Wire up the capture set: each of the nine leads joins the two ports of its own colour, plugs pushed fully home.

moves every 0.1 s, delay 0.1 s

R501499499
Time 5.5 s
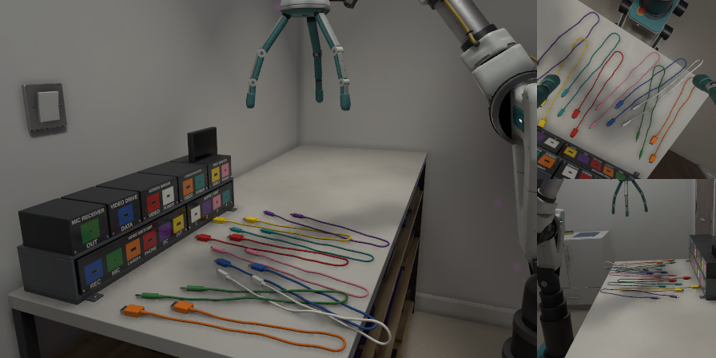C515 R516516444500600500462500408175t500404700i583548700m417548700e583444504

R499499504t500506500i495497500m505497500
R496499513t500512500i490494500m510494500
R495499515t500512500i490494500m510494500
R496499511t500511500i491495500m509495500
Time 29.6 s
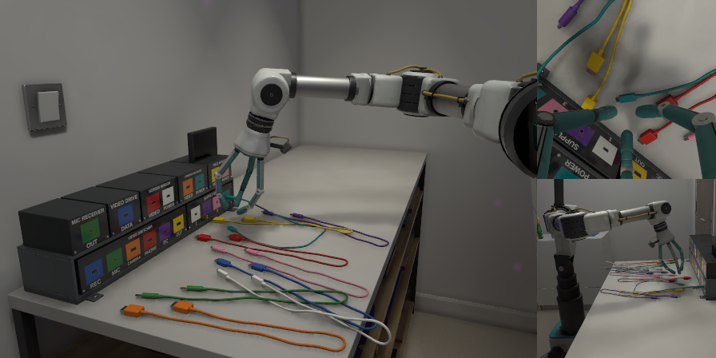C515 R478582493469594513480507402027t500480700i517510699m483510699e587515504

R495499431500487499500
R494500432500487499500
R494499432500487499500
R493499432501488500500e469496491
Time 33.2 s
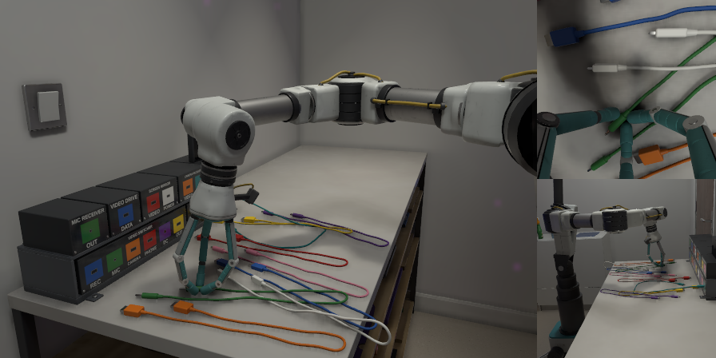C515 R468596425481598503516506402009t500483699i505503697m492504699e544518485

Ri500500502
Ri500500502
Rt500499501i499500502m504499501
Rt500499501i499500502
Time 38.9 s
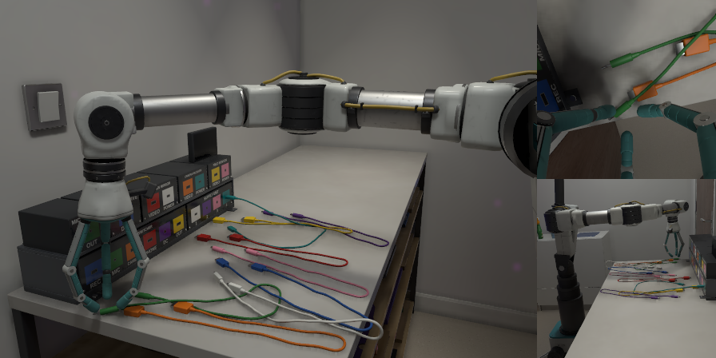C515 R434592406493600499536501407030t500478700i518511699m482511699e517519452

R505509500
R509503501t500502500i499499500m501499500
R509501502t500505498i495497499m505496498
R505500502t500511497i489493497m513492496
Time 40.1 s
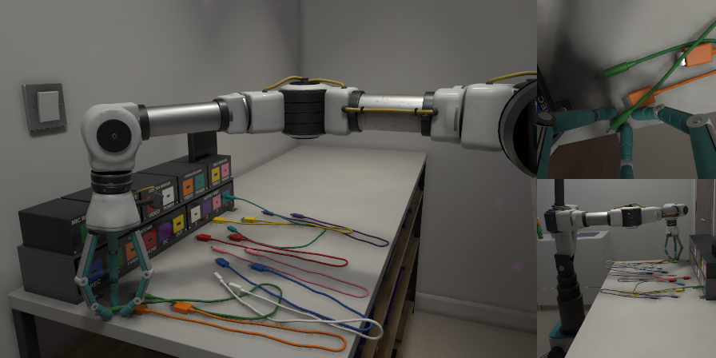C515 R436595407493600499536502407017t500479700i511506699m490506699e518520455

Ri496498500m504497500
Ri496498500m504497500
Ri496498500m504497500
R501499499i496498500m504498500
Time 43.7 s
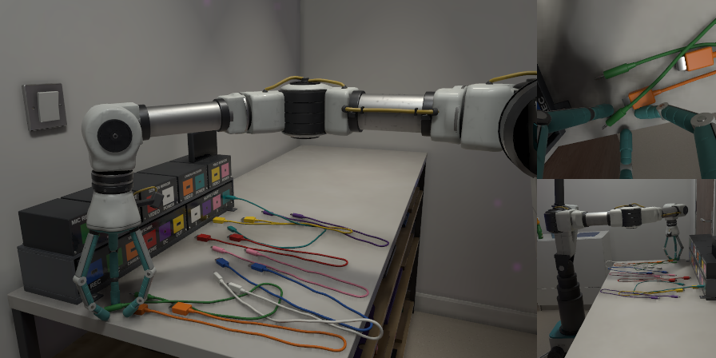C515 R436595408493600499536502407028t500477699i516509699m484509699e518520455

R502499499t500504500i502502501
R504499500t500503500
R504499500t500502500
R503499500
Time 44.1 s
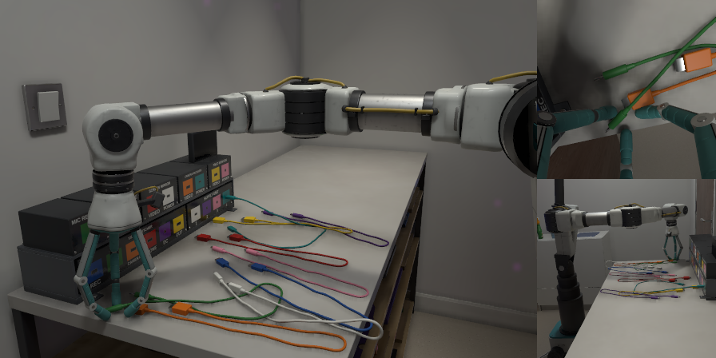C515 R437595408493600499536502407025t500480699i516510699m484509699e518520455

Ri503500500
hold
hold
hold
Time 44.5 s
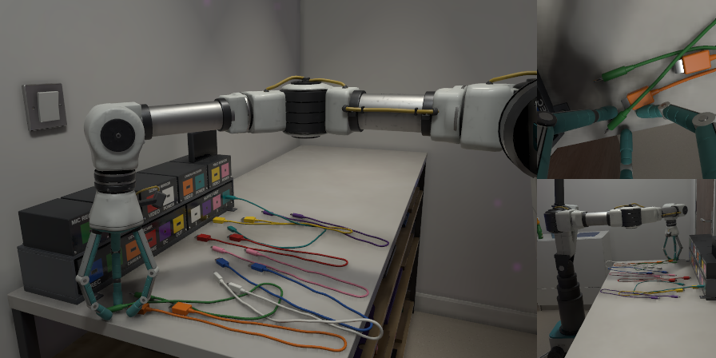C515 R437595408493600499536502407026t500481699i518510699m484509699e519520456

Ri501500501
R501499499i500500501
R503499500500496500500
R504500501500492501500t500502500i499499500m502499500
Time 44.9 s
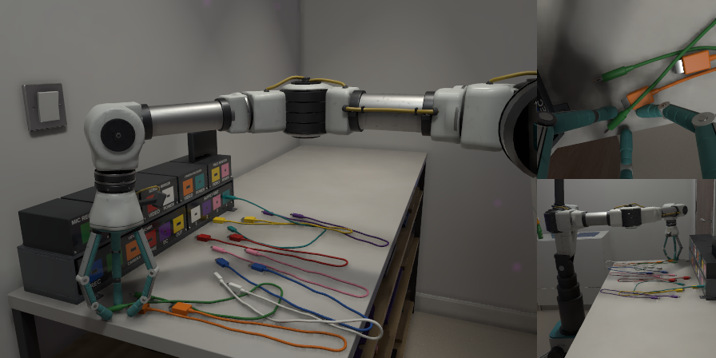C515 R438595408493600499537502407026t500481699i517510700m484509699e519520456

R504500501500492501500t500505500i495497500m504498500
Rm504498500
Rt500505500i496497500m504498500
Rt500505500i496497500m504498500
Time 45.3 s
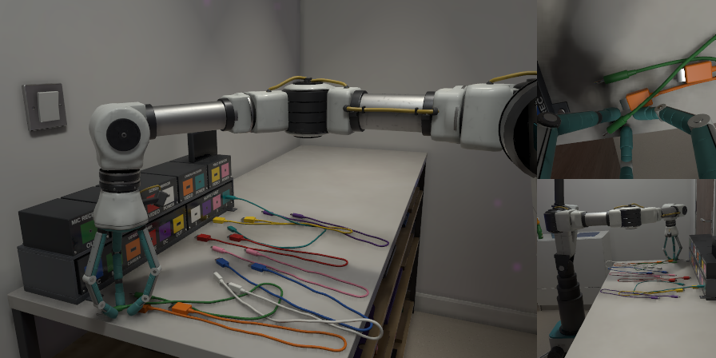C515 R438595409492600498543502410016t500486699i512508700m488507699e520520458

Rt500505500i496497500m504498500
R501499499t500500499i496497500m504497500
Rt500499500i495497500m499500500
Ri495497500m499500500
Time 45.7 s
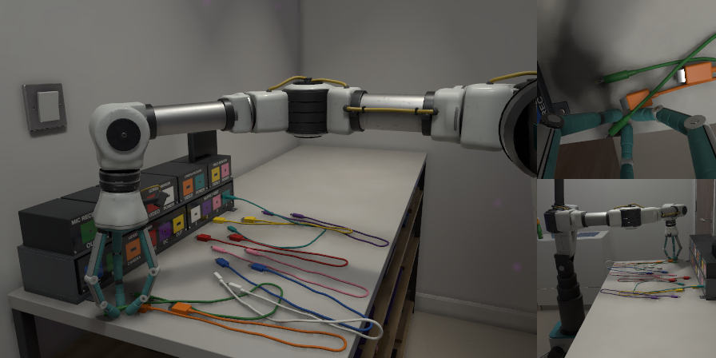C515 R439595409492600498543502410011t500486699i509505700m491506700e520520458

Rt500501500i499499499m502498499
Rt500507497i492495496m511494496
Rt500514495i485491493m518489493
Rt500517493i480488490m521487490
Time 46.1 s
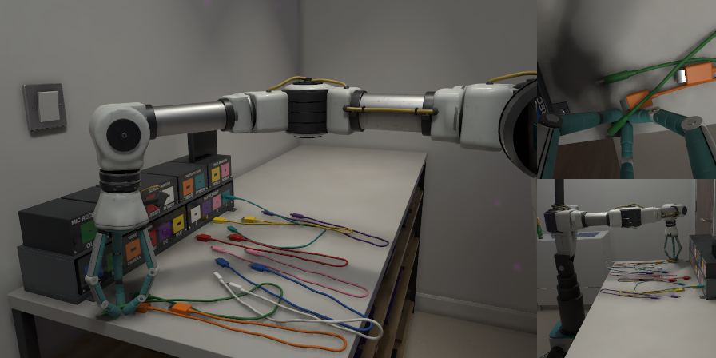C515 R439596409492600498543502410003t500488699i504503698m495505698e520520458

Rt500513495i486491493m516489493
Rt500505499i492497497m509495497
Rt500505499i491496497m510495496
Rt500499502i499501502m501500501
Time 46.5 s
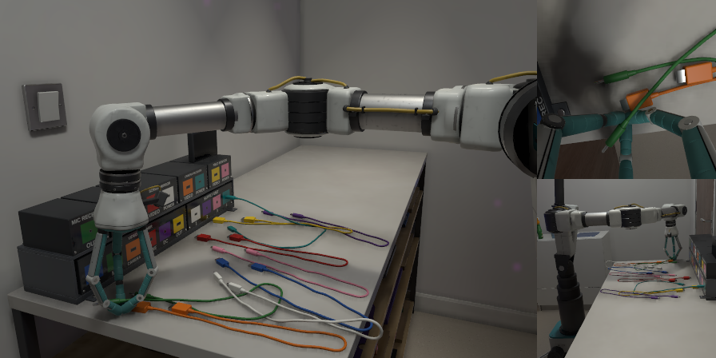C515 R439596409492600498543502410000t500492698i504501698m495502698e520520458

Rt500501502m503499501
Ri497500501
Rt500504500i495498500m505498500
Rt500506499m506497499
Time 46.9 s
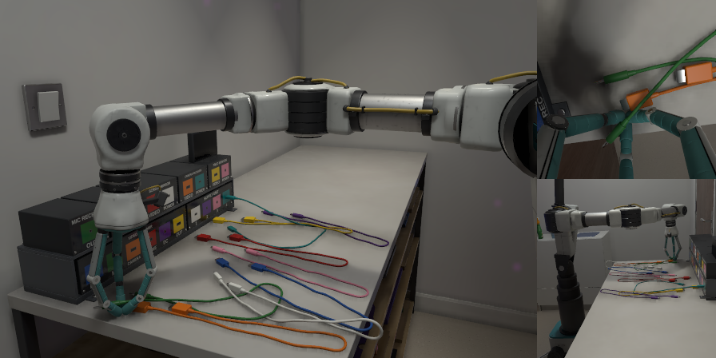C515 R439595409492600498543502410000t500492700i505502700m494503701e520520458

Rt500507499i494498499m507496499
Rt500505498i493497497m508496497
Rm507496496
Rt500500498i498500497m502499497
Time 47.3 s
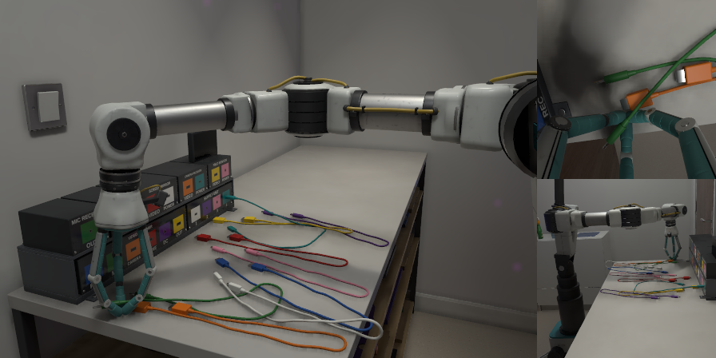C515 R439595409492600498543502410000t500493700i504502701m495503701e520520458

Rt500496499i505503498m496503498
Rt500494500i507505499m494504499
hold
hold
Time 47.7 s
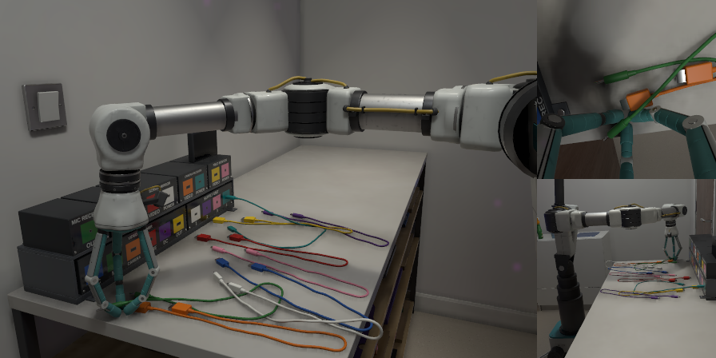C515 R439596409492600498543502410011t500488699i510506699m490506699e520520458

hold
Ri501500500
Rt500495500i506503501m496502500
Rt500492500i508504500m493504500
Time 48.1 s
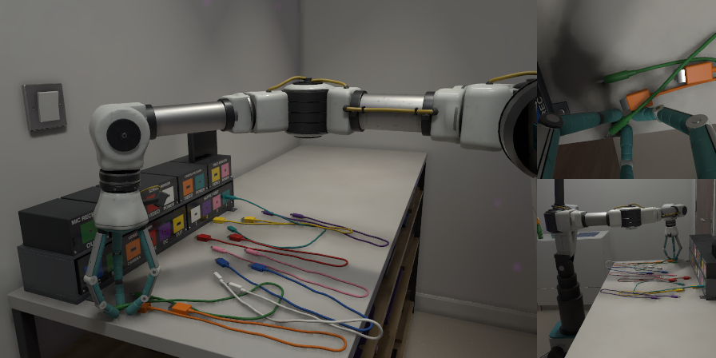C515 R439596409492600498543502410014t500487700i511507699m489507700e520520458

hold
Ri506503500
hold
hold
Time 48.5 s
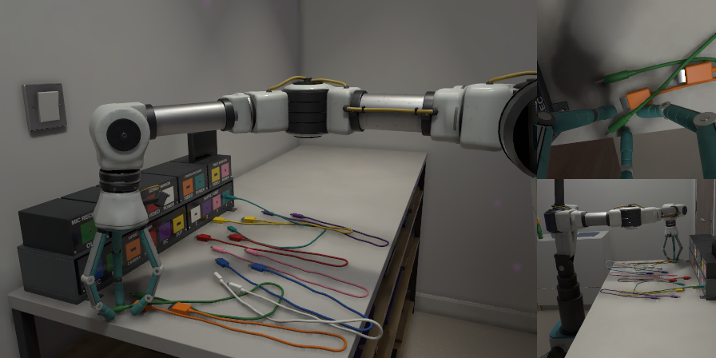C515 R439595409492600498543502410030t500479700i518511699m482511700e520520458

Ri502501501
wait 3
R501499496501499499500t500499500i503501501m499501500
R501499494501499497500
R501499494t500499500
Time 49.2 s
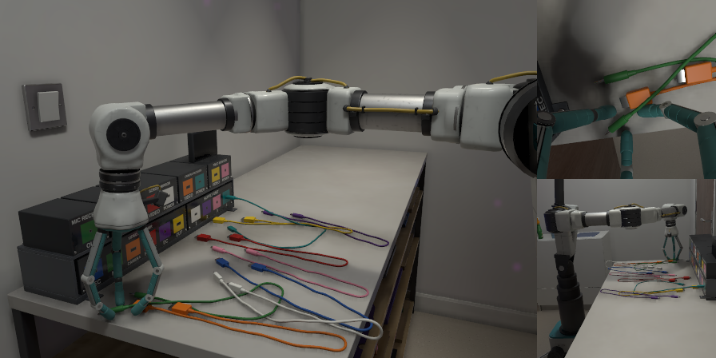C515 R439595408493600499544502410031t500479700i519511699m481511700e519520457

hold
hold
hold
R501499499500502502500t500502499i497499499m502498499
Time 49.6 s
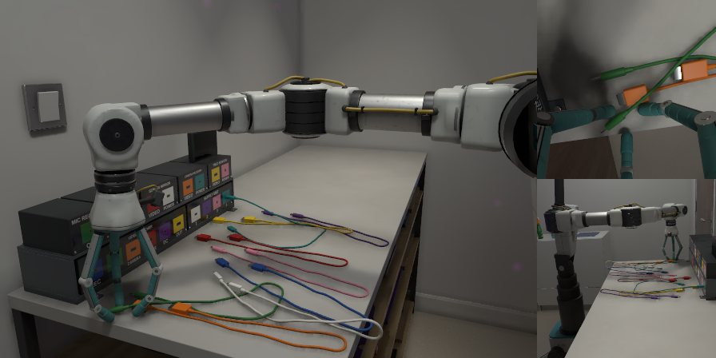C515 R439595407495600499544501410032t500478700i521511700m481511700e518520455

R501498500500503503500t500507498i492496497m508495497
Rt500511497i486493496m513492496
Rt500513496i484491494m516491494
Rt500510497i487493496m513493496
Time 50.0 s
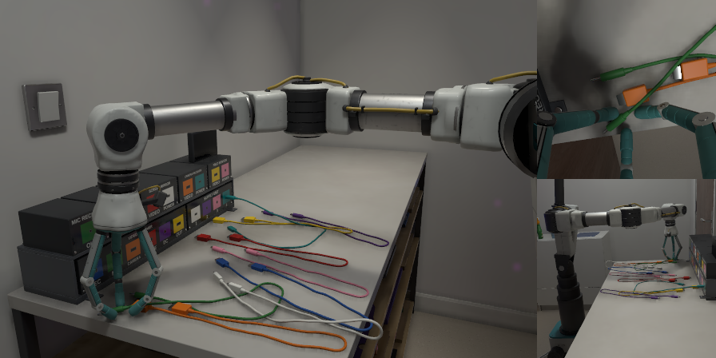C515 R439595408492600499542502409017t500484698i513507697m488507697e519520457

R500499499t500509498i491494497m509494497
Ri493495498m507494498
Rt500509498i493495498m508494497
Rt500510498i492494498m509493497
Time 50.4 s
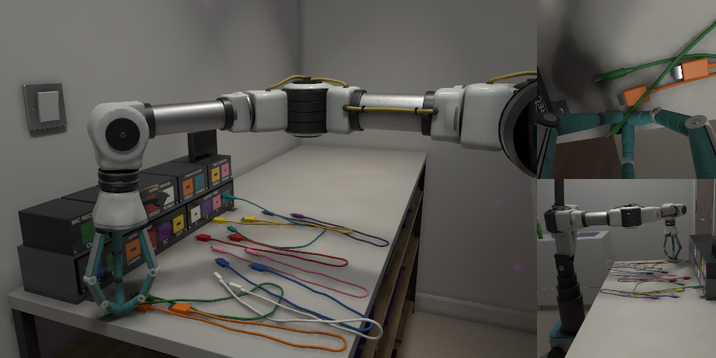C515 R439595408492600499542502409003t500489697i505504695m495505696e519519457

Rt500510497i492494497
Rt500510497m509492496
Rt500511497i491493496m510491495
hold
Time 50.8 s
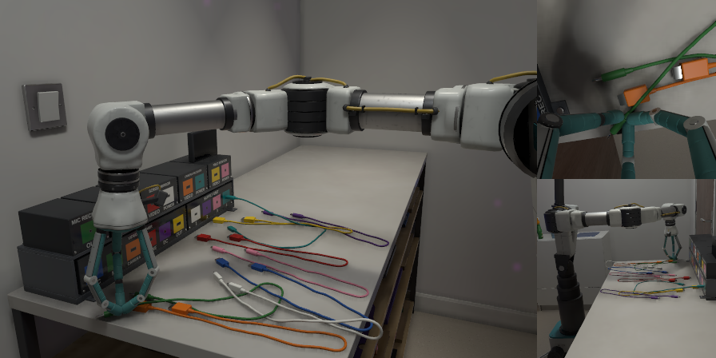C515 R439595408492600499542502409003t500490697i504504696m495505697e519519457

hold
R501502499499500503500
R502504500498500507500
R503506500497500509500t500510497i492493497m509492496
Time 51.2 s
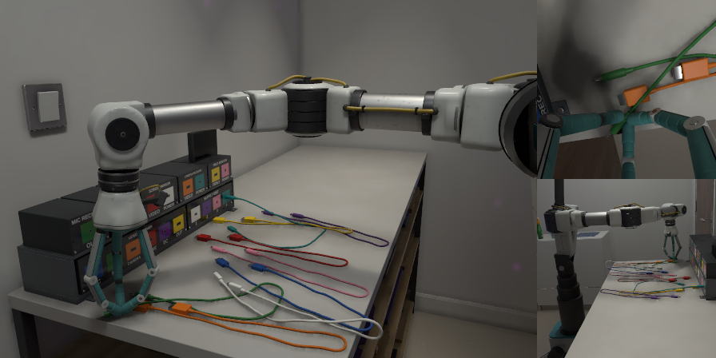C515 R439595408492600499542502409003t500490698i504504696m495505697e520520457

R503506500497500509500
R502506500t500509497
R501507500t500506499i497496499m505494498
Rt500504499i499497500m503496499
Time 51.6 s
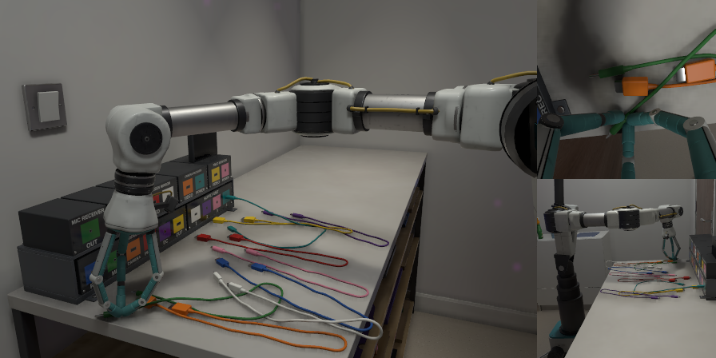C515 R439596408481598495542504409003t500490698i504505696m495505697e524521464

hold
Rt500506498i498496499m504495498
Rt500507498i496495499m506494498
Rt500508498i495494498m507493497
Rt500509497i494493497m509493496
R500505499t500508498i495494498m507494497
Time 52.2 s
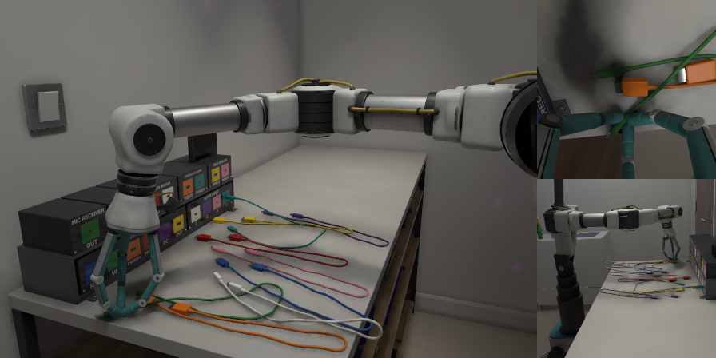C515 R439596408481598495542504409003t500490698i504505696m495505697e524521464

R500503499t500501500i503499501m499498500
R500501499t500493501i511503503m491503502
Rt500491501i514505503m488505502
R500499498501497500500t500490501i515505503m488505502
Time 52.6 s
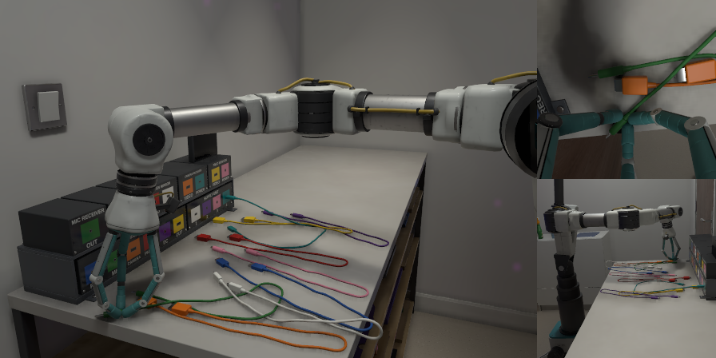C515 R439596407481598495542504409013t500485699i507506697m488508699e524521464

R499497496502493500500t500492501i515506503m494503501
R499499495502491501500t500497501i515506504
R499506496t500501500i513506503
R501510497t500505500i500501502m504497500
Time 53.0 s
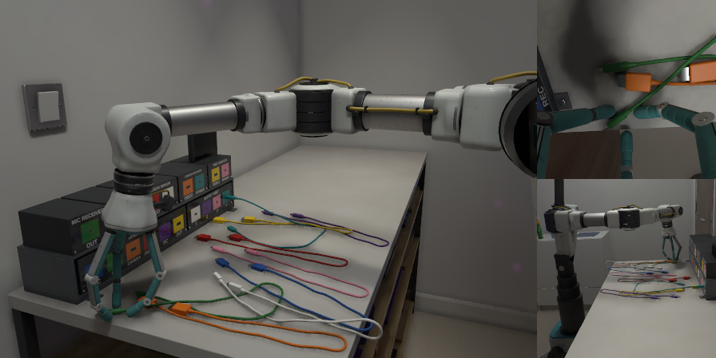C515 R438595407481598496548505412028t500478700i516508698m482511699e523520463

R501511498t500506500
Rt500505500m504497500
R498510499t500505500i500502503m504498500
Rt500505500i501501503m504498500
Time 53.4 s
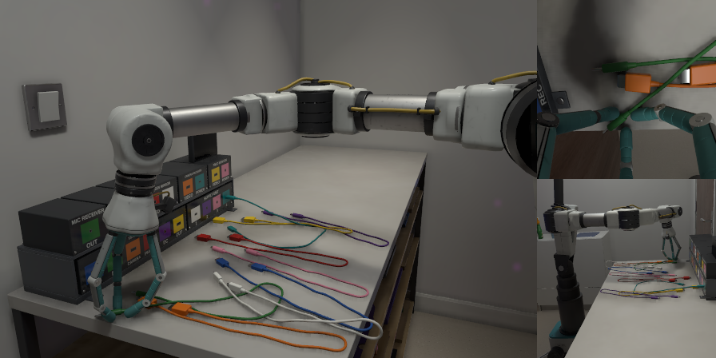C515 R438596407481598496549506413016t500484699i510506697m486507699e523521463

Ri501500503m505498500
R500510497t500499500i501500503m504498500
Rt500499500i501500503m504498500
Ri500499502m504497500
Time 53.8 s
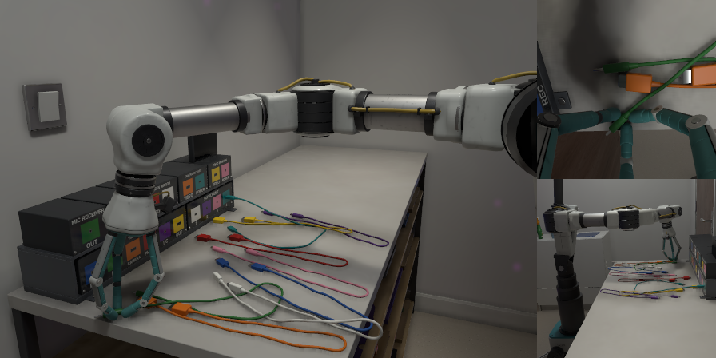C515 R438596407480598496549506413010t500484699i508504697m491504699e523521463

Rt500499500m505498500
Ri500500502
R500510499500499499500i500500502m505498500
Rt500499500i500500502
